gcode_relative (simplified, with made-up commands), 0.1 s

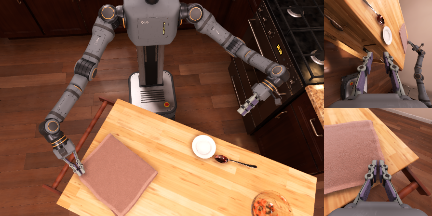R 787 -382 950, 70 41 -59, 50 -86 0, 5. L 600 388 1016, 47 -67 -57, 3 -64 77, 30. Camera 1002 -78 1948, -44 8 -90, 11 99 3

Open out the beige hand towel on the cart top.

T1 G91 G1 X0.0 Y0.9 Z1.9 A0.0 B0.0 C0.0 S6.4
